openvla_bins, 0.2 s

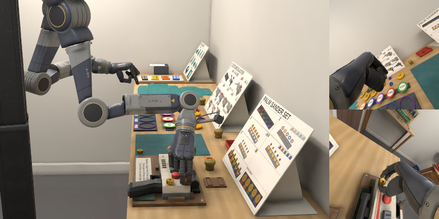R 68 211 1282, -1 96 27, -16 27 -95, 22, tips 14 30 124, 24 67 126, 6 66 126, -10 42 58, -22 42 52. L -127 -123 1886, 64 73 24, -77 62 14, 0, tips 21 -44 80, 17 -48 125, 6 -44 74, -10 -40 66, -22 -39 59. Base. Camera 614, 1 -96 -27

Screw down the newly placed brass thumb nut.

128 128 128 128 128 128 88 128 124 128 128 132 128 128 132 128 128 127 131 128 127 130 128 128 128 128 128 128 0 128 128 128 128 128 128 128 128 128 128 128 128 128 128 128 128 128 128
